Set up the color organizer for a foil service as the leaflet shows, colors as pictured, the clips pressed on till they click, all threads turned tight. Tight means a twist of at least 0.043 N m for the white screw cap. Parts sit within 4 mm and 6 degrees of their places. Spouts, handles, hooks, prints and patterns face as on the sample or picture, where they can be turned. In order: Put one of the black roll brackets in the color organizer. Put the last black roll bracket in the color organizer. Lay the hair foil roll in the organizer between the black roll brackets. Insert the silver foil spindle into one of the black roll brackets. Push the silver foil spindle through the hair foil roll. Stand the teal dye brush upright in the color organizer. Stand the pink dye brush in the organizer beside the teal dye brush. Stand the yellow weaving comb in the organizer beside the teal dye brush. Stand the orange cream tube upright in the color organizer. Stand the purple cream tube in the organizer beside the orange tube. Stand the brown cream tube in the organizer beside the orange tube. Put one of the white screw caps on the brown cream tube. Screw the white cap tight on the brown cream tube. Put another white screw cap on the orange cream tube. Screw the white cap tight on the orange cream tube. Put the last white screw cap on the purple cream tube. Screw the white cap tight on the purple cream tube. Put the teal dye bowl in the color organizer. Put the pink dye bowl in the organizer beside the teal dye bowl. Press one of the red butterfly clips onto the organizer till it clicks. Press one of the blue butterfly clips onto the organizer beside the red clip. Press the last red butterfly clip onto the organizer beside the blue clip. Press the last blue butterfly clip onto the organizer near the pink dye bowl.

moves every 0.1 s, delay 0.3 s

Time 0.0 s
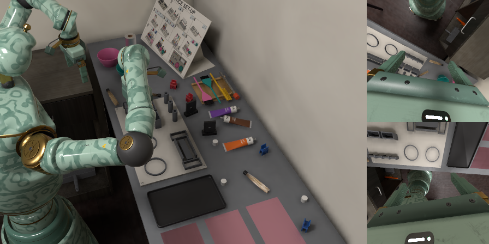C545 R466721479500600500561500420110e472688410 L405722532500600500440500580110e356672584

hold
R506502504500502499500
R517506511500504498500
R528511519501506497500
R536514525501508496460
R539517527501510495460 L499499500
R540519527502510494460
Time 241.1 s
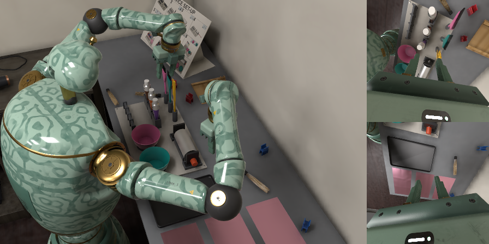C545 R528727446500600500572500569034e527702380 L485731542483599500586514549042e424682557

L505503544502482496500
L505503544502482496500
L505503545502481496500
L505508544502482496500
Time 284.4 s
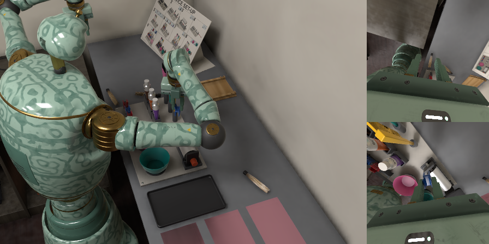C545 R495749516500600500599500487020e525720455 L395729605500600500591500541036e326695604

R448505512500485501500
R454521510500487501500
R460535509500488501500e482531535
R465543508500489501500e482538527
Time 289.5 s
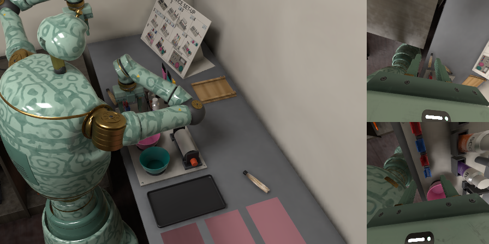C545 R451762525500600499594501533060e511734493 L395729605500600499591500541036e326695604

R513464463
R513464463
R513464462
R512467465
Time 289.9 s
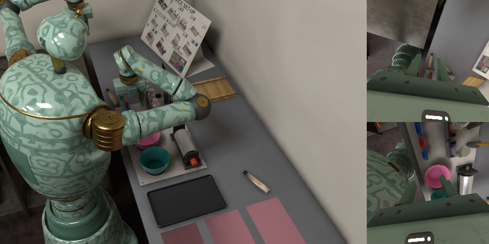C545 R456746513500600499594501533060e516724489 L395729605500600499591500541036e326695604

R508479477
hold
hold
hold
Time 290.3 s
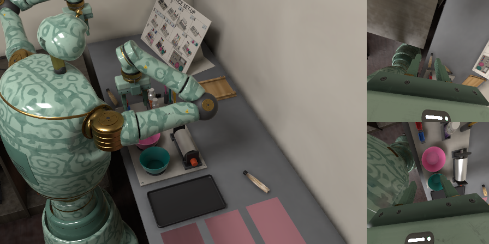C545 R461732499500600499594501534060e520714479 L395729605500600499591500541036e326695604

hold
hold
hold
hold
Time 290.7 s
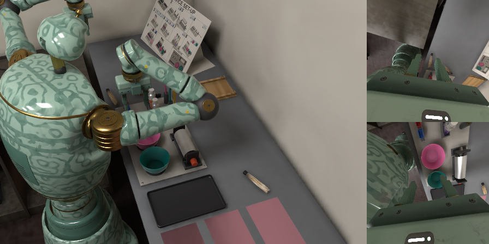C545 R461731498500600498594501534060e521713478 L395729605500600499591500541036e326695604

hold
hold
hold
hold
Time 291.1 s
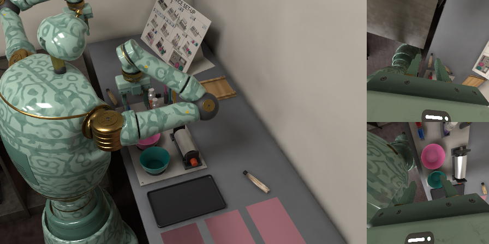C545 R461731498500600498594501534060e521713478 L395729605500600499591500541036e326695604

hold
hold
hold
hold
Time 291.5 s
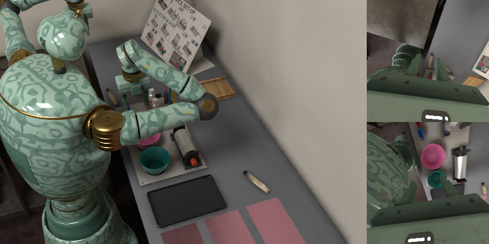C545 R461731498500600498594501534060e521713478 L395729605500600500591500541036e326695604

done
